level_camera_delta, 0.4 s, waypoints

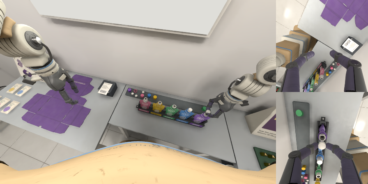R 404 493 209, 0 100 0, -23 0 -97, 17, tips 0 -17 146, 0 16 147. L -277 344 220, 0 100 0, -32 0 95, 40, tips 0 29 146, 0 -28 146. Base. Head 0 55. Camera 684, 0 82 57, 100 0 0

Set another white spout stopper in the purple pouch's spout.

R508515497500500500485t500503499i500495499 L500500500500500500501t500501500i500499500 E500500
